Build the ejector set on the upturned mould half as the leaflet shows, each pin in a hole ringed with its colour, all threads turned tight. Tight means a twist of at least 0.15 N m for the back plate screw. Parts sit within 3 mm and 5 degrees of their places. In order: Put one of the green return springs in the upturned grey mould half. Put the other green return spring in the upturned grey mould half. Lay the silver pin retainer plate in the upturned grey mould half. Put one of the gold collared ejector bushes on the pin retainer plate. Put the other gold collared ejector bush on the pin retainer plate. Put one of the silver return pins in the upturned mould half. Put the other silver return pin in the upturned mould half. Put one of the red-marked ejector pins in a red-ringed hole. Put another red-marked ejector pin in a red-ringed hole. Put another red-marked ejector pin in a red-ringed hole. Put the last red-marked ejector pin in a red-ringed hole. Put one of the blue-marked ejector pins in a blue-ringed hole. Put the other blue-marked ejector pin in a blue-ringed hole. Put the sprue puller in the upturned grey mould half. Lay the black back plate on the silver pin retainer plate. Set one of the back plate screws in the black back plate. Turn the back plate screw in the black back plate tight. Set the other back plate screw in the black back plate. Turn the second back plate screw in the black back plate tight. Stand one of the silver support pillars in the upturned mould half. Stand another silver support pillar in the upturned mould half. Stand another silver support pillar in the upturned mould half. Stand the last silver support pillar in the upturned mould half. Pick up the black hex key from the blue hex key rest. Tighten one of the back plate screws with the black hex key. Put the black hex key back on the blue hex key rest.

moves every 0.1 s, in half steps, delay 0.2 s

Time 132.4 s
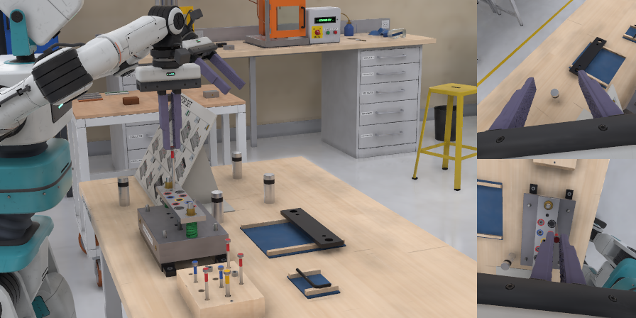C515 R461593623500600499405499469011e422544560 L496579719568564464453500412072e408568796

R478506594e531482561
R481530580
R487552558
R495554530
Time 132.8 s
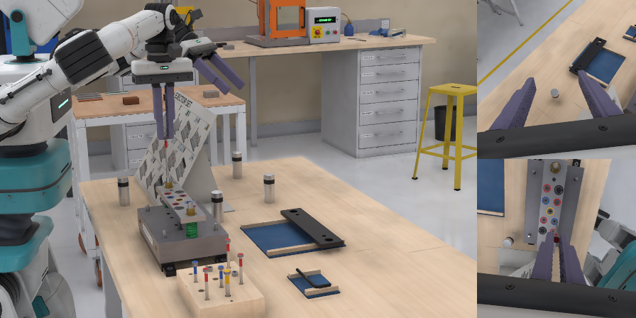C515 R455594645500600499405499469011e429538574 L496579719568564464453500412072e408568796

R498542510
R498522502
R500506500
hold
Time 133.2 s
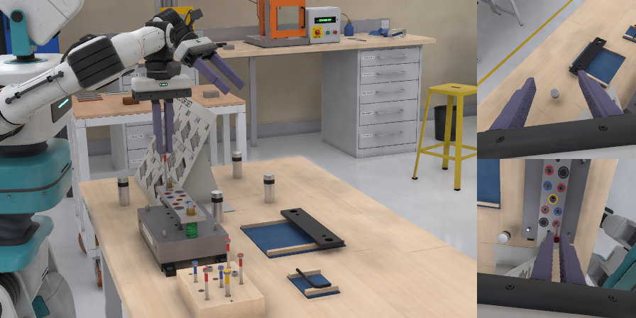C515 R454605651500600500405499469011e433542579 L496579719568564464453500412072e408568796

hold
R502500498
R504500498
R502508498
R500516498
R500520500
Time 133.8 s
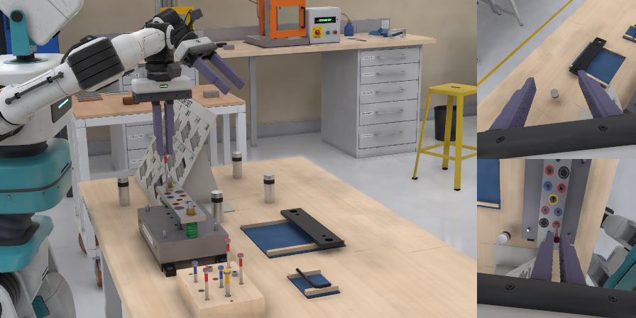C515 R454605650500600500405500469011e433542579 L496579719568564464453500412072e408568796

R500520500
R500524500
R500530500
R500536500
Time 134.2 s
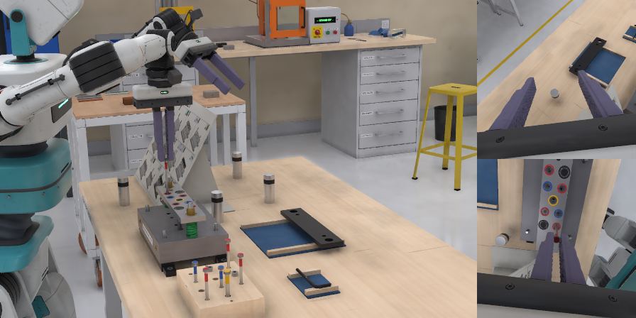C515 R454609650500600500405499469011e434544578 L496579719568564464453500412072e408568796

R500538500e504510498
R500536500
R500532500
R500536500
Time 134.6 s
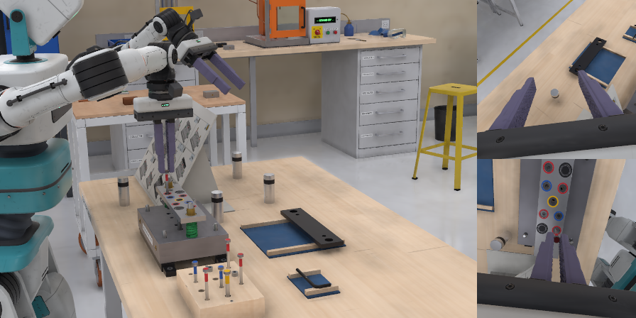C515 R455617650500600500405500469011e435547578 L496579719568564464453500412072e408568796

R500542500
R500536500
R500522500
R500510500
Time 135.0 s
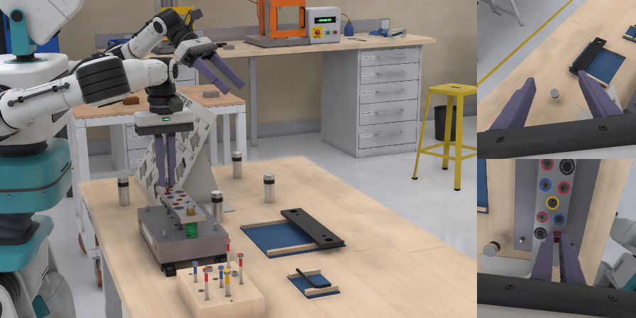C515 R454625650500600500405500469011e436551578 L496579719568564464453500412072e408568796

hold
hold
R500500500500500500510
hold
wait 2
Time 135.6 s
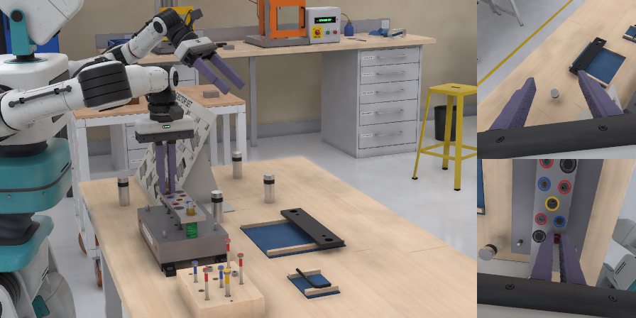C515 R454628650500600500405500469011e437552578 L496579719568564464453500412072e408568796

hold
hold
R500496498
R500476498
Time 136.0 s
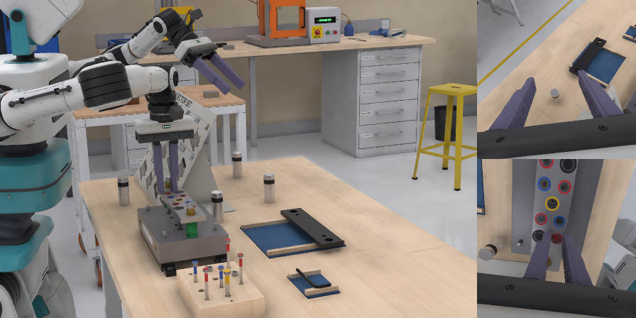C515 R454628650500600500405500469021e437552578 L496579719568564464453500412072e408568796

R504456492
R517454468
R533462441500500500503
R543478421
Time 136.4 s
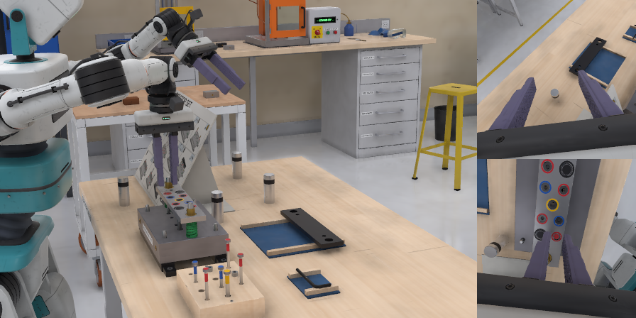C515 R456620647500600500405500468021e434549575 L496579719568564464453500412072e408568796

R548492413e469506451
R548500411
R548500411500500498503
R548502409
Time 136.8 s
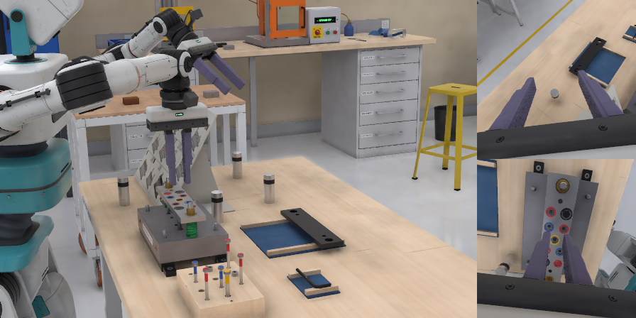C515 R465618631500600500405500468024e430550567 L496579719568564464453500412072e408568796

R548500411
R548500411498500500500
R548500411
R550500411e488502488
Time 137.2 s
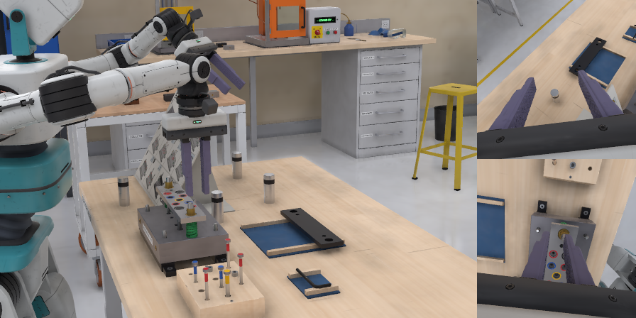C515 R476618611500600501405500468024e424554558 L496579719568564464453500412072e408568796

R548504411
R543516421
R535532435
R521540462
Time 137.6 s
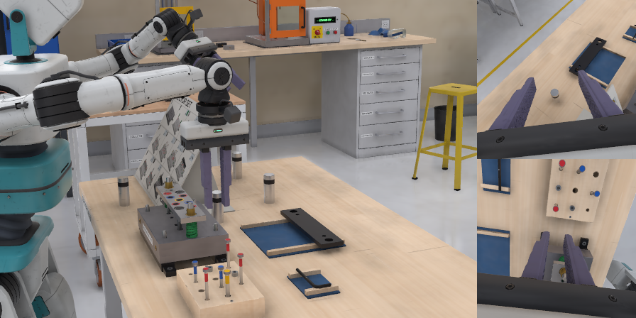C515 R488619590500600501405500468024e422557555 L496579719568564464453500412072e408568796

R510538486
R502522498
R500506500
hold
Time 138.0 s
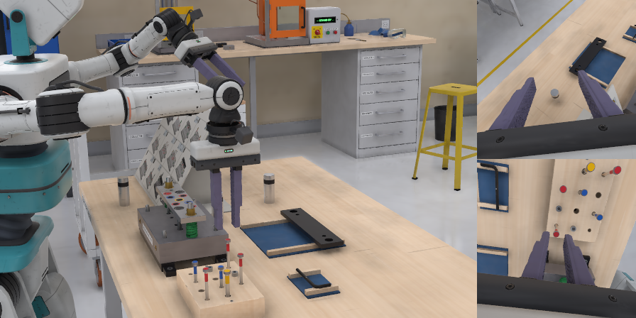C515 R491626584500600500405500468024e422560555 L496579719568564464453500412072e408568796

R500500500
R500502500
R500514502
R500528502
R500532502
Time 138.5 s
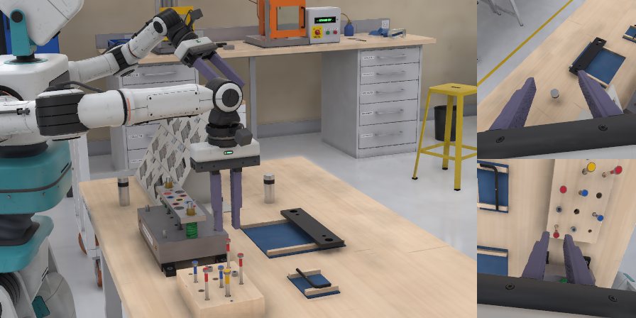C515 R491627584500600500405500468024e422561554 L496579719568564464453500412072e408568796

R500528502
hold
R500504500
hold
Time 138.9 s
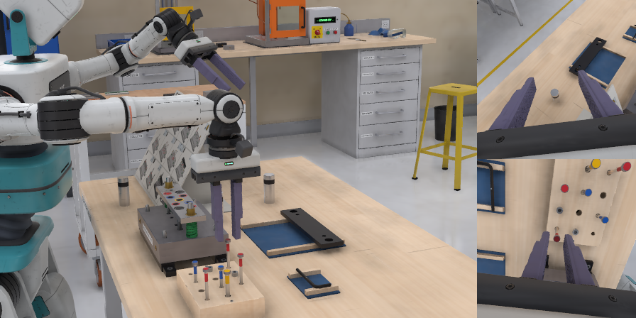C515 R491633585500600500405500468024e422563554 L496579719568564464453500412072e408568796

R500500500500500500476
hold
hold
hold
hold
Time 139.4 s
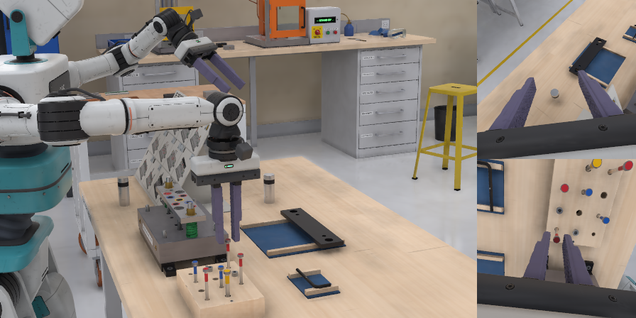C515 R491633585500600500405500468011e422563554 L496579719568564464453500412072e408568796

hold
R500488500
R500466500
R500446500
R500434502
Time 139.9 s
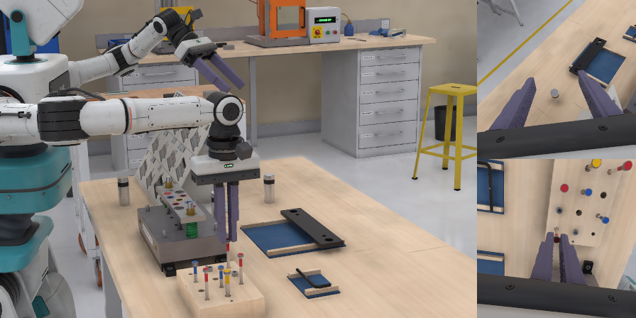C515 R491633585500600500405500468011e422562554 L496579719568564464453500412072e408568796

R496426510e498466508
R488422526
R477424548
R469436569
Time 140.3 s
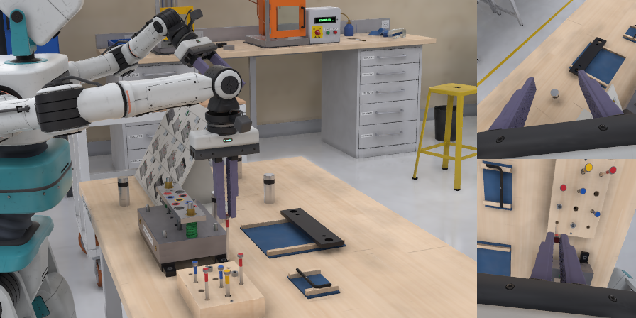C515 R491619586500600500405500468011e422557555 L496579719568564464453500412072e408568796

R465444579
R463448583
R464452585
R462460589e513466532
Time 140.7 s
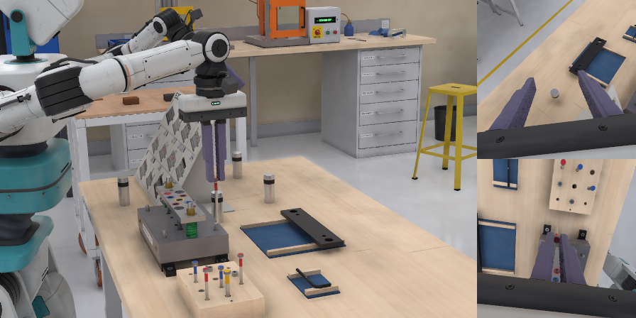C515 R484604599501600499405500468011e423550559 L496579719568564464453500412072e408568796

R462470591
R460480593
R460488595
R460496595
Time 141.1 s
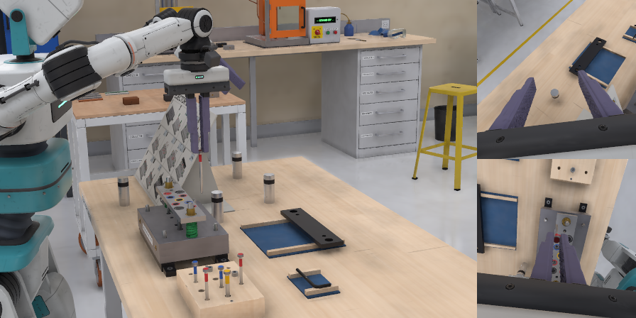C515 R476594619500600499405500468011e426543565 L496579719568564464453500412072e408568796

R462516587e519488542
R467542573e517498532
R479554548
R490550520
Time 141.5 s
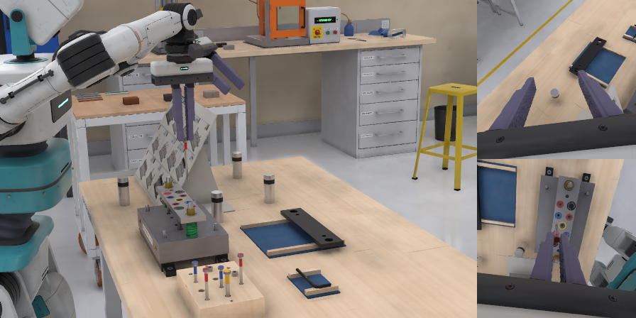C515 R467594639500600499405500468011e430539575 L496579719568564464453500412072e408568796

R498534504
hold
R500502500
hold
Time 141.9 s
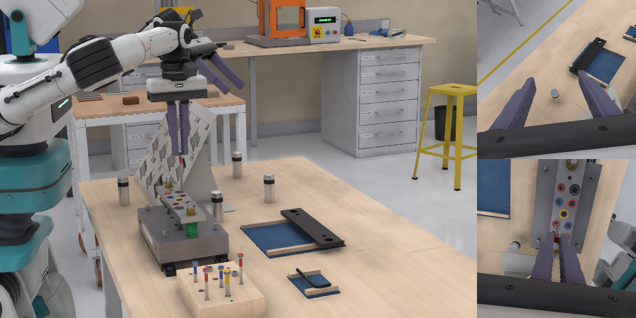C515 R463605646500600500405500468011e433542578 L496579719568564464453500412072e408568796

hold
R502500500
R504500500
R502508500
R500516500
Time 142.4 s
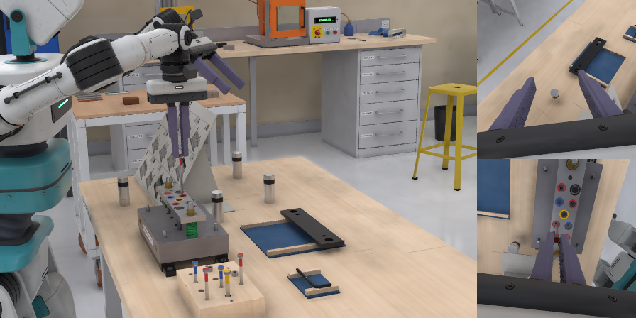C515 R464605646500600500405500468011e433542577 L496579719568564464453500412072e408568796

R500520500
R500520500
R500524500
R500530500
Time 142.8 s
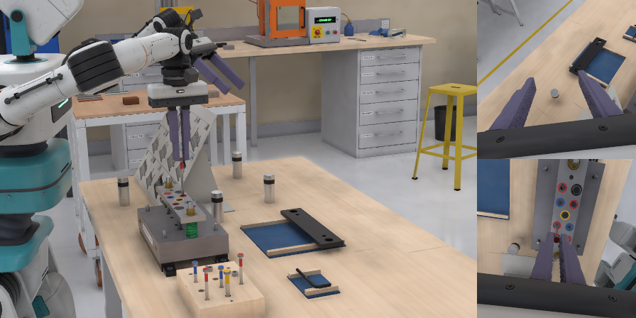C515 R464608646500600500405500468011e433544577 L496579719568564464453500412072e408568796

R500536500
R500538498
R500536500
R500532500
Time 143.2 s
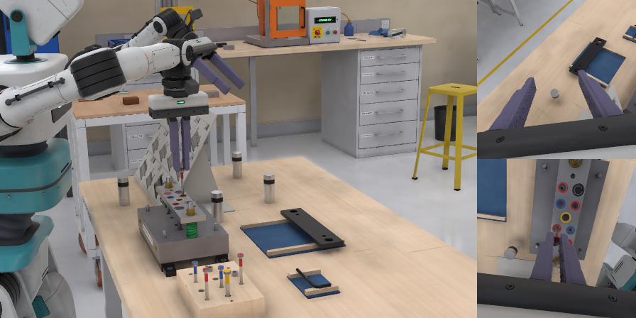C515 R464615646500600500405500468011e434547577 L496579719568564464453500412072e408568796

R500536500
R500540500
R500534500e502508500
R500524500
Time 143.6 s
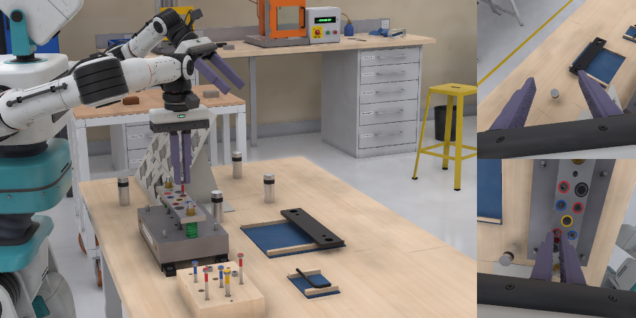C515 R464624646500600500405500468011e436552576 L496579719568564464453500412072e408568796

R500510500
hold
hold
R500500500500500500510
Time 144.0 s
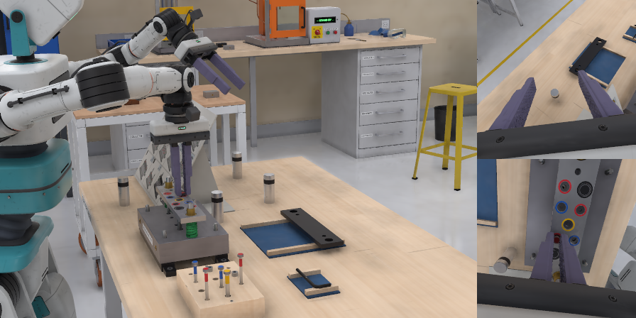C515 R464628646500600500405500468011e436552577 L496579719568564464453500412072e408568796

hold
hold
hold
hold
hold
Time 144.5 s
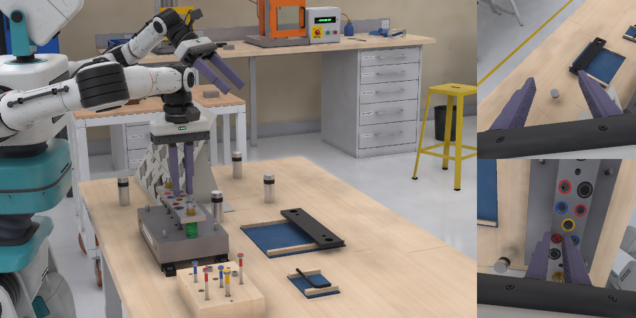C515 R464628646500600500405500468021e436552577 L496579719568564464453500412072e408568796

R500488500
R502466498
R510452480
R519454450
